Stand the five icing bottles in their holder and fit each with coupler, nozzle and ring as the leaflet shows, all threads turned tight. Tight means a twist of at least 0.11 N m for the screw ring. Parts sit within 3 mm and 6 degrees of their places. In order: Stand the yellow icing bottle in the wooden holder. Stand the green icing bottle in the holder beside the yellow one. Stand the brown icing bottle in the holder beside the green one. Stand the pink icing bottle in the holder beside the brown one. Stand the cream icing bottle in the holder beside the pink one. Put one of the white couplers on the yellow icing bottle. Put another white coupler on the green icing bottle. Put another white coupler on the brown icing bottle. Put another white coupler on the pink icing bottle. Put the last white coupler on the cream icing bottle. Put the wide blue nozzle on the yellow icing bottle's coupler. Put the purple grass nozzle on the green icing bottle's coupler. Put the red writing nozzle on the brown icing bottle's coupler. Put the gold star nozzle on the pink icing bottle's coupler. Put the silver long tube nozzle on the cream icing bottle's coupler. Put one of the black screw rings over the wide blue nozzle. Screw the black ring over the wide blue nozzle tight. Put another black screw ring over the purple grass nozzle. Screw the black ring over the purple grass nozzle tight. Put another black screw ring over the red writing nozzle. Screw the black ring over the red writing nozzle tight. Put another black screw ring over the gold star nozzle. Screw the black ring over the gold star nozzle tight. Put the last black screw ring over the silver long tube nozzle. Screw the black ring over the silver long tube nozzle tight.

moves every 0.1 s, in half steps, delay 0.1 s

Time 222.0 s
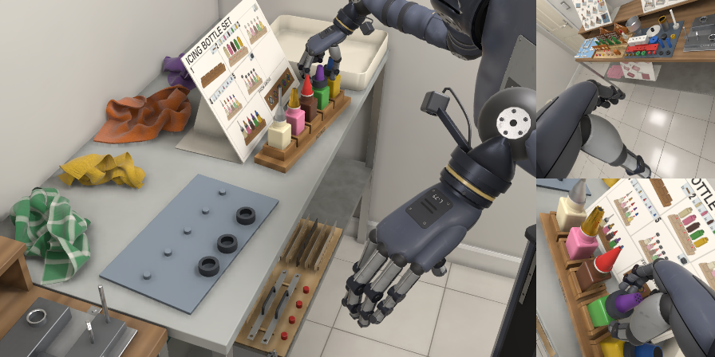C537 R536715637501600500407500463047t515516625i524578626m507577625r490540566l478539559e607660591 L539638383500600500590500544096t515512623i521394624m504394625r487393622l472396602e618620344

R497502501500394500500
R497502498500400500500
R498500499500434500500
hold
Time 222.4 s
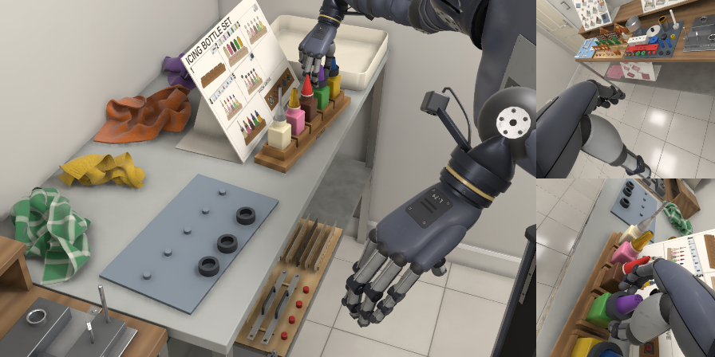C537 R535715637500600500451499413047t515516625i524578626m507577625r490540566l479539560e588650599 L539638383500600500590500544096t515512623i521394624m504394625r487393622l472396602e619620344

hold
R503498499500500500500
hold
Rt500504500i499496500m500496500
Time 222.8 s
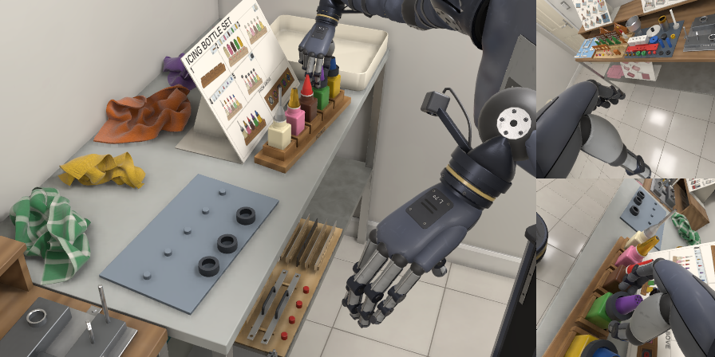C537 R536715637500600500452500412047t515516625i524578626m507577625r490540566l479539560e587650599 L539637383500600500590500544096t515512623i521394624m504394625r487393622l472396602e618620344

Rt500505500i499494500m500495500
Rt500505500m500495500
Rt500505500i500494500m500495500
Rt500499500i500499500m500495500
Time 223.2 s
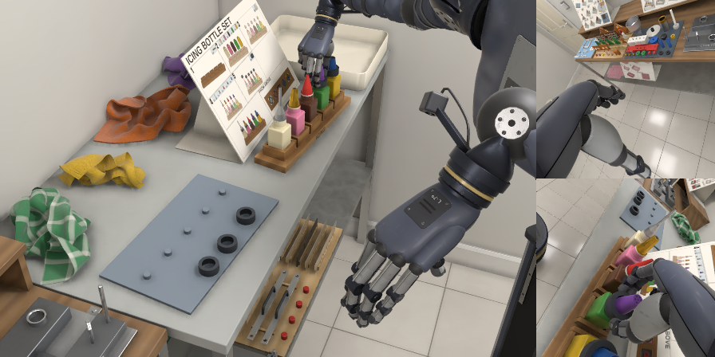C537 R535715637500600500452500412038t515520625i523573626m506573626r490540566l479539560e587650599 L539638383500600500590500544096t515512623i521394624m504394625r487393622l472396602e618620344

Rt500504499i500497499m500498499
Rt501513497i500494498m500496498r500501498l500501498
Rt502521495i499492498m500493497r500500497l501500497
R500500500500504500500
